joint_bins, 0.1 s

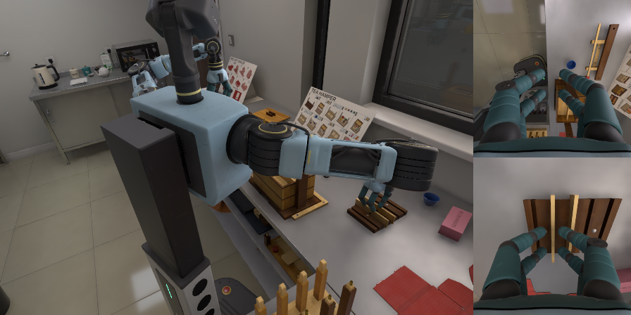R joints 81 61 -107 87 86 -65 46, 481 -365 67, 0 -1 -100, 95 -32 0, 17, tips 18 -17 131, 19 17 131, -19 17 131, -19 -17 131. L joints 104 71 -85 114 -78 105 25, 411 298 343, 0 0 -100, 94 -34 0, 20, tips 19 18 131, 19 -18 131, -19 -18 131, -19 18 131. Torso joints 782. Base. Camera -314 -538 753, 58 61 -54, 69 -72 -9

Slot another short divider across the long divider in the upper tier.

126 127 128 126 128 130 127 22 128 130 127 128 127 127 128 126 127 128 130 127 128 128 128 128 128 128 128 45 128 128 128 128 128 128 128 128 128 128 128 128 128 128 128 128
